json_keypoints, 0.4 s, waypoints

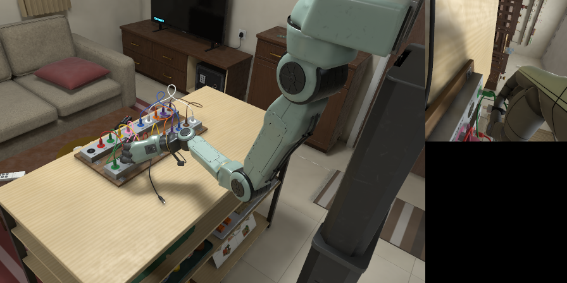R 708 -22 97, 90 -4 -44, 8 99 9, 0, tips 22 42 129, 25 67 131, 8 54 75, -13 52 67. Base. Camera -118 680 931, 43 -69 -58, -81 -58 9
{"arm": {"points": [599.9, -17.6, 149.1, 707.1, -31.8, 96.0, 708.7, -12.0, 97.7], "thumb": [22.4, 41.9, 128.7], "index": [24.8, 66.9, 131.0], "middle": [8.3, 54.0, 75.2], "ring": [-13.4, 52.3, 66.8]}, "base": [0.0, 0.0, 0.000]}

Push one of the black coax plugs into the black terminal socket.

{"arm": {"points": [620.9, -19.1, 132.0, 728.4, -33.1, 79.5, 730.0, -13.3, 81.4], "thumb": [23.2, 47.2, 126.4], "index": [25.7, 61.5, 128.4], "middle": [8.4, 53.2, 75.8], "ring": [-13.4, 52.3, 66.7]}, "base": [-0.1, 0.0, 0.000]}
